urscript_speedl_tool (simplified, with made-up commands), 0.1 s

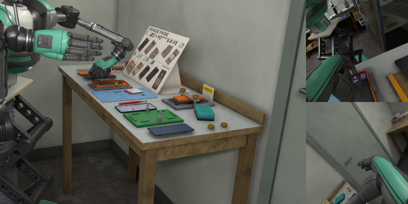R -180 187 1078, 60 20 78, 80 -9 -59, 96, tips 15 -12 123, 21 106 124, 4 106 125, -13 107 122, -28 104 102. L -232 499 1840, -19 97 14, 84 9 54, 9, tips 18 -30 106, 18 -64 108, 6 -44 74, -10 -40 66, -21 -39 59. Camera 1354, 2 31 95, 100 -7 0

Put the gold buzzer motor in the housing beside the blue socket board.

right: speedl(in_tool([0.000, 0.000, 0.000, 0.00, 0.00, 0.00]), a=5)
right: rq_move(0)
right: set_thumb([0.000, 0.000, 0.000])
right: set_index([0.000, 0.000, 0.000])
right: set_middle([0.000, 0.000, 0.000])
right: set_ring([0.000, 0.000, 0.000])
right: set_little([0.000, 0.000, 0.000])
left: speedl(in_tool([-0.099, 0.062, -0.039, -0.06, -0.09, -0.62]), a=5)
left: rq_move(230)
left: set_thumb([-0.009, 0.005, 0.001])
left: set_index([0.000, 0.000, 0.000])
left: set_middle([0.000, 0.000, 0.000])
left: set_ring([0.000, 0.001, 0.011])
left: set_little([0.000, 0.000, 0.000])
